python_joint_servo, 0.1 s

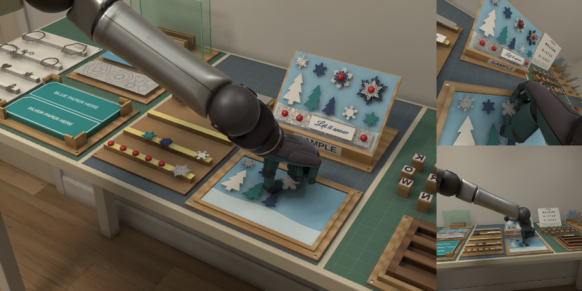R joints 30 96 -66 75 133 49 -80, 363 -563 -1, 2 -3 -100, 63 -77 3, 15, tips 17 25 106, 17 67 108, 6 44 67, -10 42 59, -21 41 54. Torso joints 817. Base. Camera -425 -612 644, 80 18 -58, 21 -98 -2
arm.servo_j([0.524, 1.673, -1.144, 1.306, 2.315, 0.858, -1.396])
arm.gripper.move(0.015)
arm.move_thumb(0.017, 0.025, 0.106)
arm.move_index(0.017, 0.067, 0.108)
arm.move_middle(0.006, 0.044, 0.067)
arm.move_ring(-0.010, 0.042, 0.059)
arm.move_little(-0.021, 0.041, 0.054)
torso.move(0.817)
base.move(0.000, 0.000, 0.000)

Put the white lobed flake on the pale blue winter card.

arm.servo_j([0.526, 1.677, -1.141, 1.302, 2.317, 0.856, -1.397])
arm.gripper.move(0.020)
arm.move_thumb(0.016, 0.021, 0.106)
arm.move_index(0.016, 0.070, 0.108)
arm.move_little(-0.021, 0.040, 0.054)
